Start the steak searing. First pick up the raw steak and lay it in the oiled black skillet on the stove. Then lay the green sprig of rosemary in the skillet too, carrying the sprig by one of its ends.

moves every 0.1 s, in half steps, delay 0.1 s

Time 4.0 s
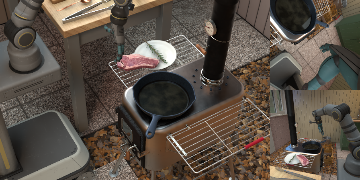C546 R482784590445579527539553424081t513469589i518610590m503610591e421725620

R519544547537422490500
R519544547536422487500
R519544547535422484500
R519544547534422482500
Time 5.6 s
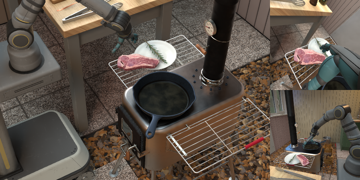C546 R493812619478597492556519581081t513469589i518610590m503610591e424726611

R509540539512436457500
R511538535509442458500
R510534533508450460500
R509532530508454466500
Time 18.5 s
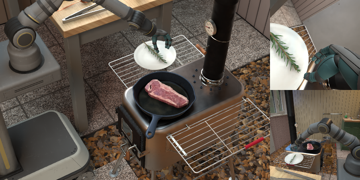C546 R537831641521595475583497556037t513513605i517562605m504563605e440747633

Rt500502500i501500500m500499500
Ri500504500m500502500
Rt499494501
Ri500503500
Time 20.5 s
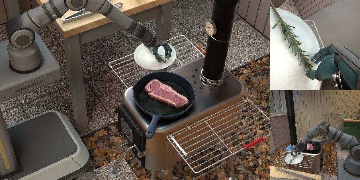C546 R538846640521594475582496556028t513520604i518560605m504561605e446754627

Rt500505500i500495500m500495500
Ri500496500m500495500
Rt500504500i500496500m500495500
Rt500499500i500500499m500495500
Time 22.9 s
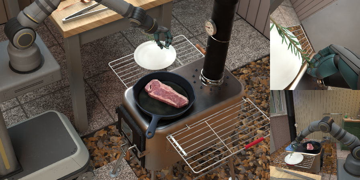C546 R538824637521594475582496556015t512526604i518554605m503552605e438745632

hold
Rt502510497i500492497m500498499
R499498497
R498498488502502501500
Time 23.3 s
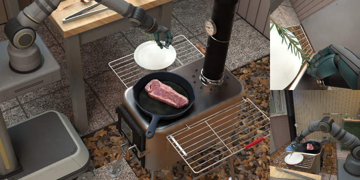C546 R538824637521594475582496556015t512526604i518554605m503552605e438745632

R498494473502504501500
R498490445504508502500
R497486416504512502500
R496484387506516501500
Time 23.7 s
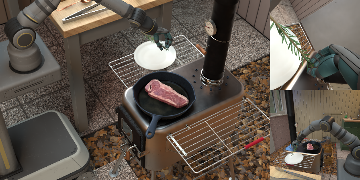C546 R538823632520595476584496554015t512526604i518553605m503553605e438743630

R494484371506520501500
R494486362506522501500e502480444
R492488360506522501500e505488448
R491492357508522501500e507494449
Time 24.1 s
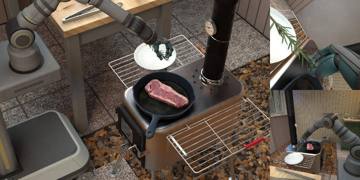C546 R537820612518596477589494545015t512526604i518553605m503553605e438740622

R492496355508522501500
R491498357508522501500
R493500358506522501500
R493500358506522501500
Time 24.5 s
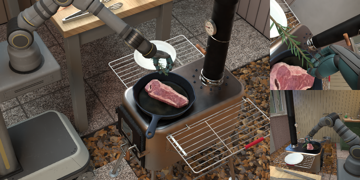C546 R535820589514597480594493533015t512526604i518553605m503553605e440739613

R492504360506522501500
R494520367506520501500
R494544382506518501500
R496570418504512500500
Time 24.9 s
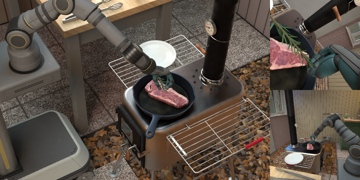C546 R534821567512598482597493522015t512526604i518553605m503553605e442742604

R498584454
R499580482e522540479
R500566496e518532488
R500550500
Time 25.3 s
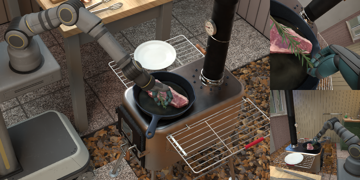C546 R534834559511598483598492518015t512526604i518553605m503553605e446749597

R499538502t501508498i499494498m500499500
R499526502t500503499i500498499
R501514503t500499500i500501500m500501500
Rt500499500i500501500m500501500
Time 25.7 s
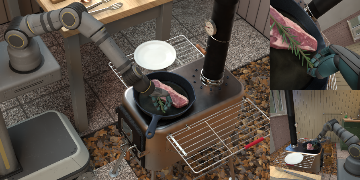C546 R533840559511598483598492518016t512525604i518554605m503553605e448753596

R500502500t500498500i500502500m500502500
Rt500498500i500502500m500503500
Rt500494500i500506500m500506500
Rt501492500i500507500m500508500
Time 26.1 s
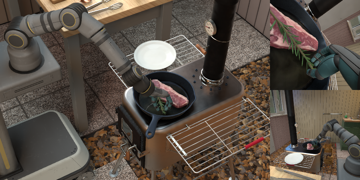C546 R533840559511598483598492518021t512523604i518556605m503555605e448753595

hold
R500498500
R500490500
R500478500t500499500i500501500m500502500
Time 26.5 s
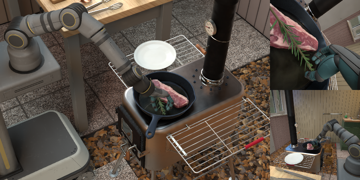C546 R533840559511598483598492518034t513516604i518563605m503562605e448753595

R500462500t500493500i500507500m500507500
R499448502t500488500i500512500m500512500
R497426503t500483500i500517500m500516500
R491406505t500482499i500518500m500518500
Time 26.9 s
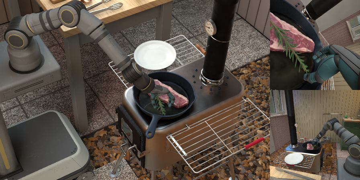C546 R533835559511598483598492518050t513508605i518571605m503571605e447751596

R475390509t500482497i500518498m500519499
R460386513t500484496i500514496m500516497
R447394517i500508496
R445406518
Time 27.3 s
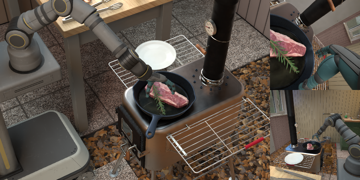C546 R529818560511598482598492518081t512487602i518592603m503592604e442741600

R454430515i500503498
R467452512i500503498
R482474507i500503498
Ri500503498
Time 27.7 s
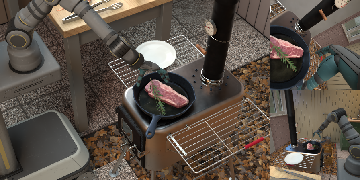C546 R522806563512598482598492518081t513484601i518591603m503595602e433732604

Ri500503498
hold
hold
hold
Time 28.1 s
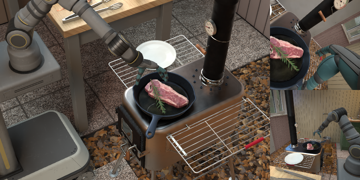C546 R522805563511598482598492518081t512484601i518591603m503595602e431731604

Ri500504498
hold
R501498503
hold
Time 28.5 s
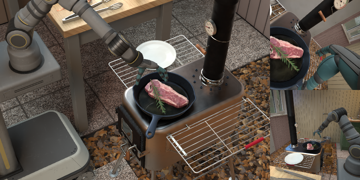C546 R522806563511598482598492518081t512484601i518591603m503595602e431731604

hold
R502500501
hold
hold
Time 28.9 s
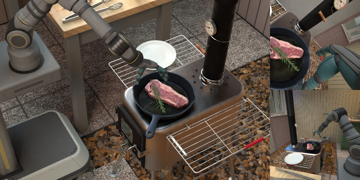C546 R522805563511598482598492518081t512484601i517591603m503595602e431731604

R500500500
hold
hold
hold
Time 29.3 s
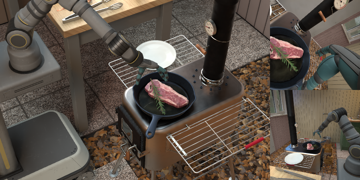C546 R522805563511598483598492518081t512484601i517591603m503595602e431731604

hold
hold
hold
hold
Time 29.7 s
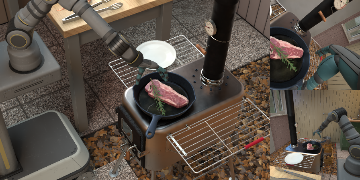C546 R522805563511598483598492518081t512484601i517591603m503595602e431731604

hold
hold
hold
hold
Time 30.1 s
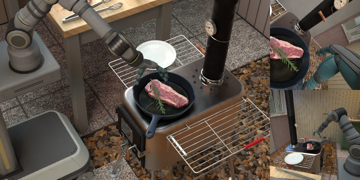C546 R522805563511598483598492518081t512484601i517591603m503595602e431731604

hold
hold
hold
hold
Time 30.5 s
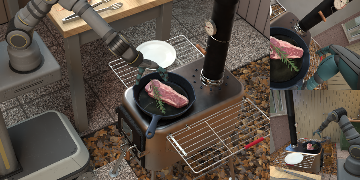C546 R522805563511598483598492518081t512484601i517591603m503595602e431731604

hold
hold
hold
hold
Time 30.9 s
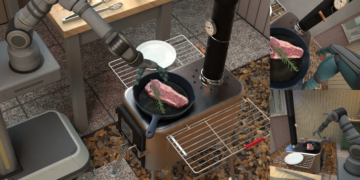C546 R522805563511598483598492518081t512484601i517591603m503595602e431731604

hold
hold
hold
hold
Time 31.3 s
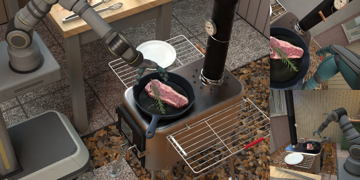C546 R522805563511598483598492518081t512484601i517591603m503595602e431731604

hold
hold
hold
hold
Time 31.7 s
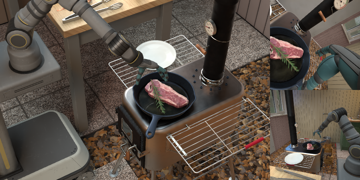C546 R522805563511598483598492518081t512484601i517591603m503595602e431731604

hold
hold
hold
hold
